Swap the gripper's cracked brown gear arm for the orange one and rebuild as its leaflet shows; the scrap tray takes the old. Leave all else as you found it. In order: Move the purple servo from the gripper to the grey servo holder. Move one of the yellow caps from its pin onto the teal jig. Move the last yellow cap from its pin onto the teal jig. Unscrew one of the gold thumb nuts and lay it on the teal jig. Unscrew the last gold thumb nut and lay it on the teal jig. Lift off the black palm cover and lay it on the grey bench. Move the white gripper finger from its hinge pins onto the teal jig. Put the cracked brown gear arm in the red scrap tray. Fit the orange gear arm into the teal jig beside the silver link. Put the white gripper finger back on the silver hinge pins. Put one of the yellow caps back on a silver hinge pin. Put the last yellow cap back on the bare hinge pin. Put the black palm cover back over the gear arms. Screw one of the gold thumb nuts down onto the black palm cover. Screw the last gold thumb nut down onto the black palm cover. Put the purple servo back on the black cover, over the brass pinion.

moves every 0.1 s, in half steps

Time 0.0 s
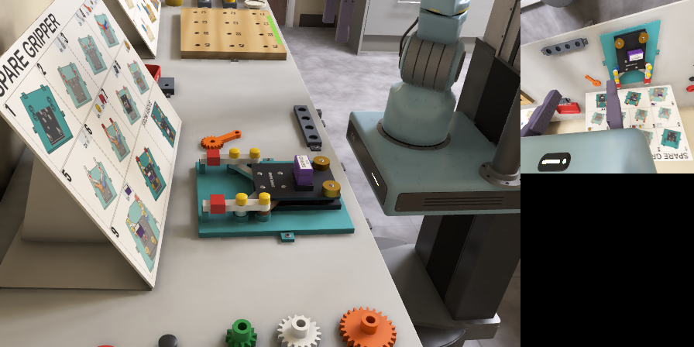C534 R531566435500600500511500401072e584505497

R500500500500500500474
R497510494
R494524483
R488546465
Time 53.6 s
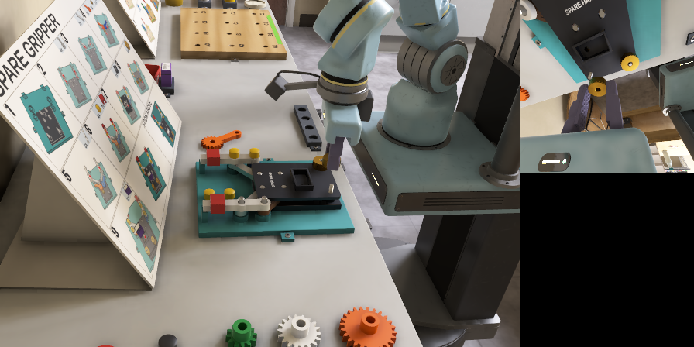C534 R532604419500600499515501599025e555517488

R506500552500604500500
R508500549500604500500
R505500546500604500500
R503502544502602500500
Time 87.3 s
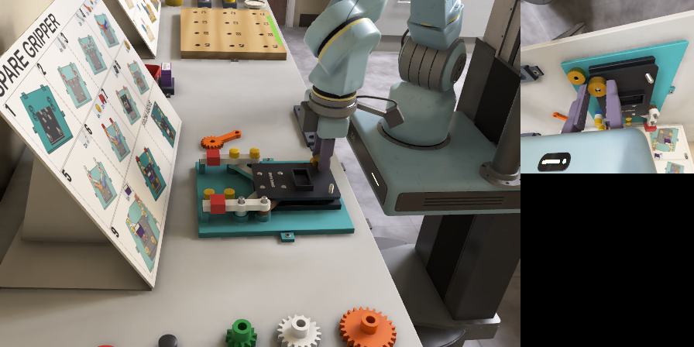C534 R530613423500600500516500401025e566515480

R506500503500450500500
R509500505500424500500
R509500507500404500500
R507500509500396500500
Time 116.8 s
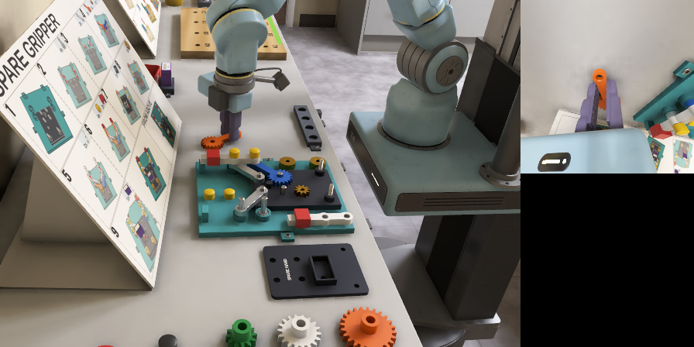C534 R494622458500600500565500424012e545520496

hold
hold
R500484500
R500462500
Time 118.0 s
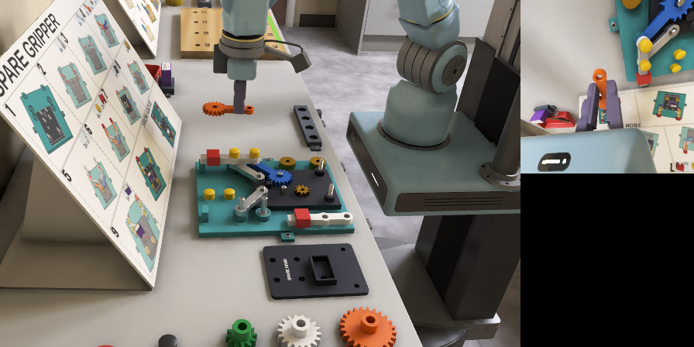C534 R496602445499600500507500400012e555516491

R517500438500596500500
R515500438500596500500
R515500438498596500500
R517500438498598500500
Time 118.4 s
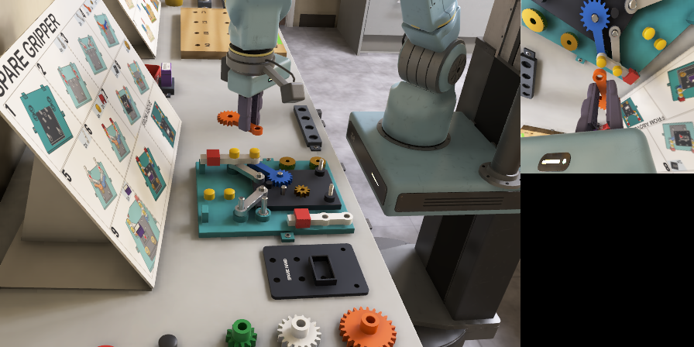C534 R500601431499600500438500421012e557519480

R517502440500598500500
R517500440500600500500
R519500439500598500500
R521500437500602500500
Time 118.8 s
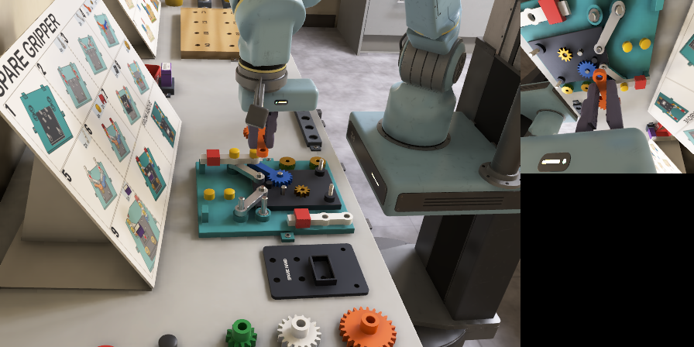C534 R504601416500600501400500493012e561524469

R521506439500598500500
R520516445498590500500
R517526456498572500500
R509532475500542500500
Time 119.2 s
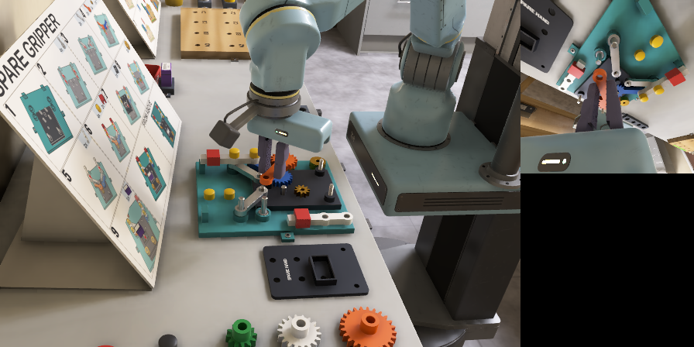C534 R508606405500600500414500551012e565529458

R503530490500518502500
hold
R502504500500502500500
R500500502
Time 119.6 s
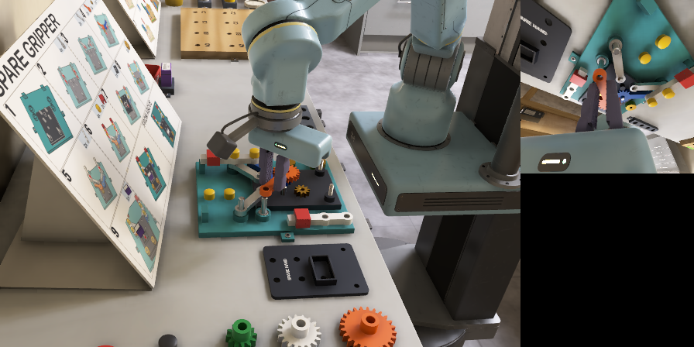C534 R508609404500600500416500555012e566531456

hold
R498502500
R498506500
R500512500
R500514502
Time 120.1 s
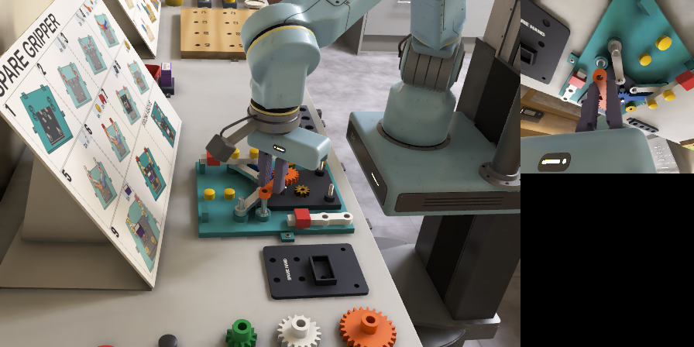C534 R508610404500600500416500555012e565531456

R500518500
R500522500
R500524500
R500524500
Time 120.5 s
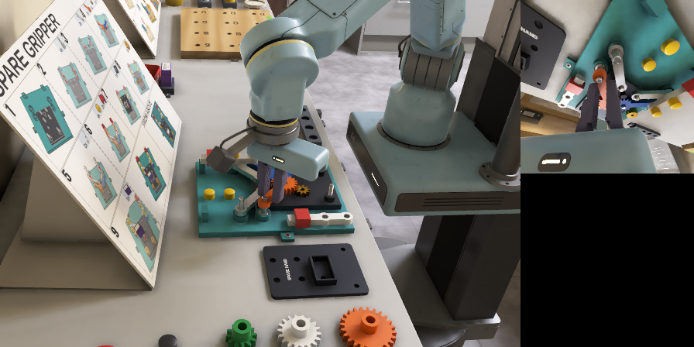C534 R508614404500600500416500555012e565533455

R500522500
R500510502
R500502502
hold
hold
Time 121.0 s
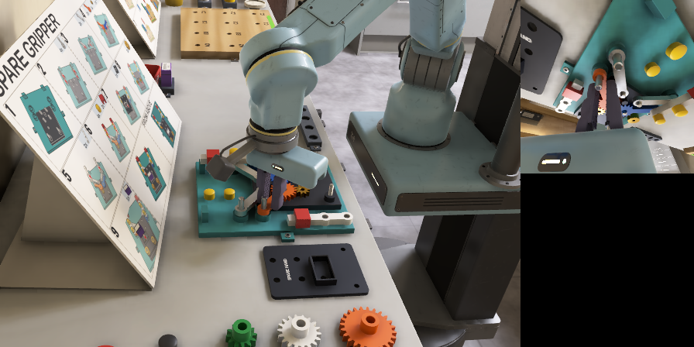C534 R508617404500600500416500555012e565533454

R500502500500500500510
R500502500500500500505
hold
hold
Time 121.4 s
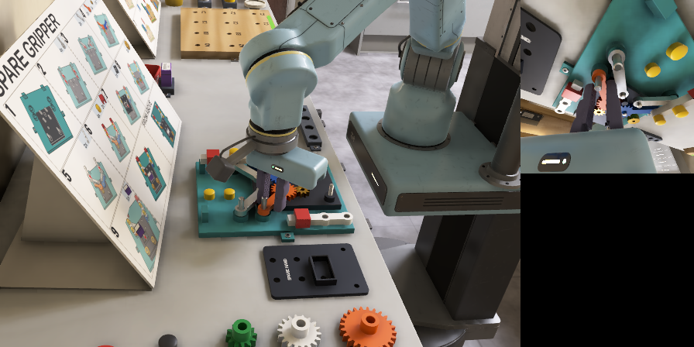C534 R508617405500600500416500555017e565534454

R500492500
R500476500
R500460500500498500500
R502450500500490500500
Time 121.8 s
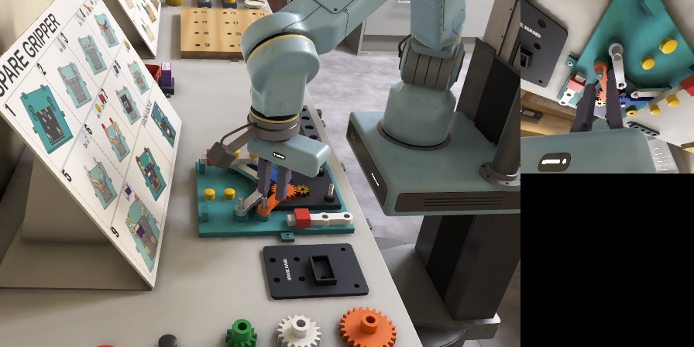C534 R508611405500600500416500554017e565532455

R510454497500472500504
R521466494500440500500
R531482488500412500500
R535494488500400500500
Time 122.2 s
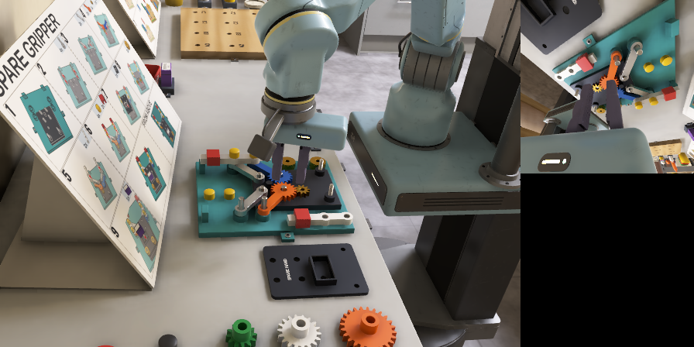C534 R513605403500600499400500506021e566528459

R537498488502398500500
R539500487502398500500
R541500487500396500500
R541500489500396498500
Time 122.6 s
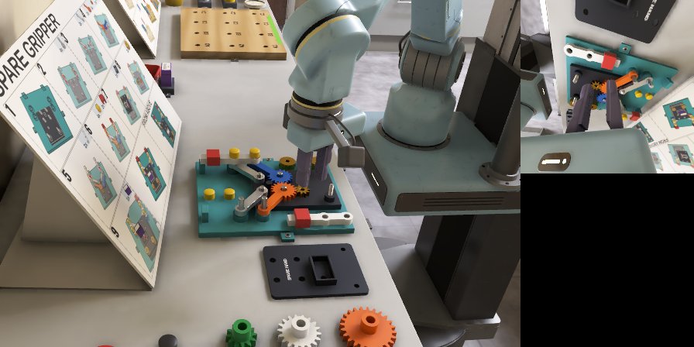C534 R522605400499600500425499434021e566526463

R541500489500396500500
R541502489500398500500
R541506491500404500500
R536518494500414500500
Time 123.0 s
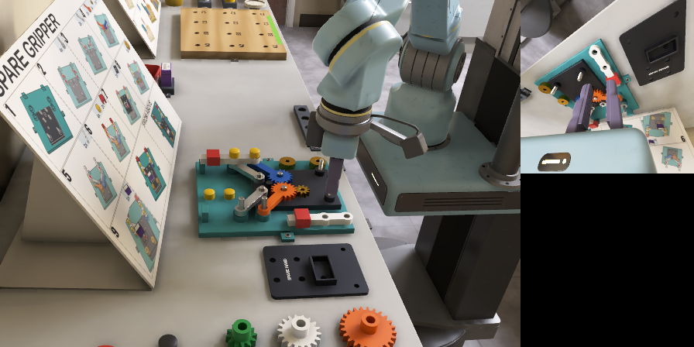C534 R530606398499600500489500401021e565524465

R528528497500436500500
R514536498502466500500
R504532500
hold
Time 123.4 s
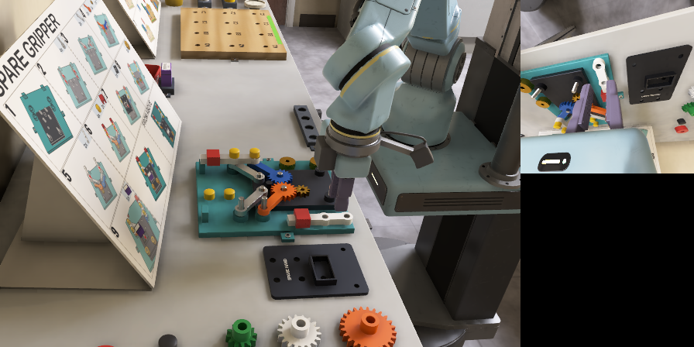C534 R533612397499600500512501401021e564526464

R500502500
hold
hold
R500514500
R500528500
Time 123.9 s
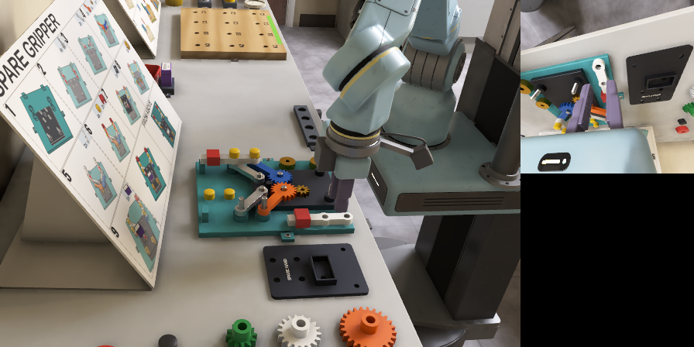C534 R533613397499600500512500401021e563526464

R500536500
R500532500498498498487
R500520502
R499506506500500500500
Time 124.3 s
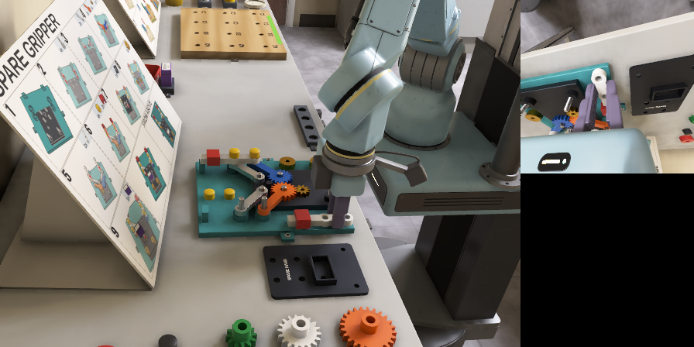C534 R533620397500600499513499401014e562528462

R500502504
hold
R500502500
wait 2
R500484500
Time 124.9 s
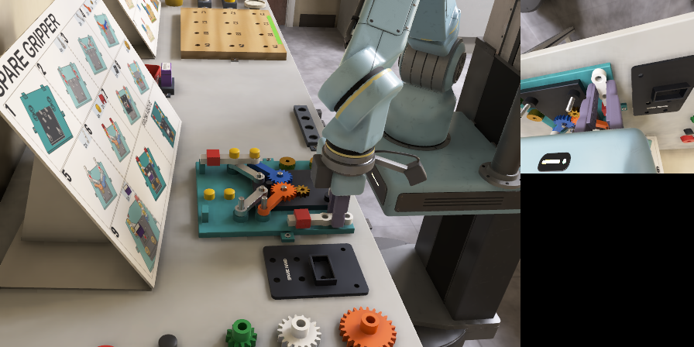C534 R533620398500600500512500401013e562528463

R500462500
R498438500
R492432499
R470450499
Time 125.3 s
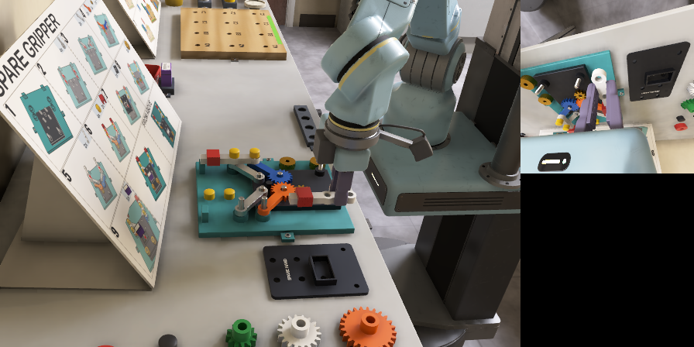C534 R532608398500600500512500401013e564524466

R443476498
R415494498
R401498497
R401502499
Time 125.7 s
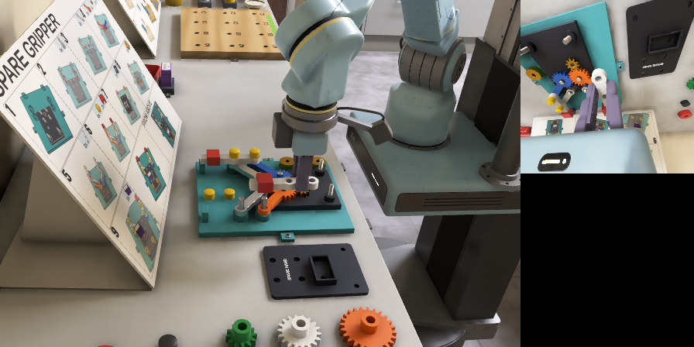C534 R516605398500600500512500401013e556529464

R415508500
R446518500
R474524501
R494516499
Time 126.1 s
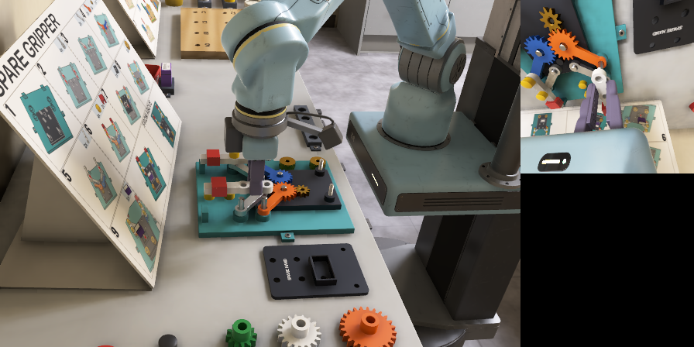C534 R503608398500600500512500401013e549535462

hold
hold
hold
hold
R500504500500502500500
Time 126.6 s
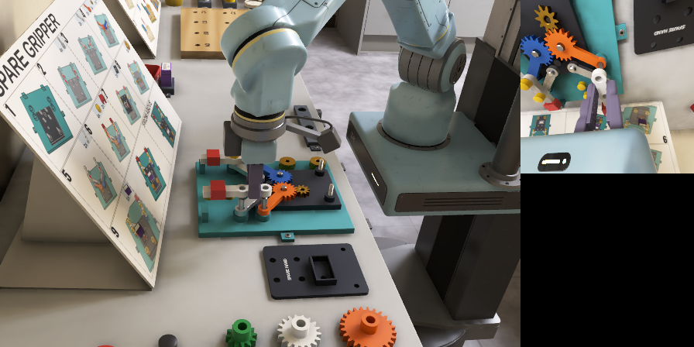C534 R503609398500600500512500401013e549536462

R500508502
R500512502
R500512500
R500516500
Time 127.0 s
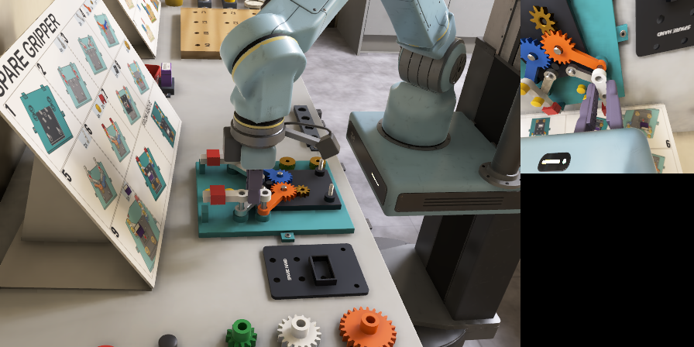C534 R503612398500600500511500401013e548536462

R500518500e492502503
R500518500e490504503
R498516500
R500510500
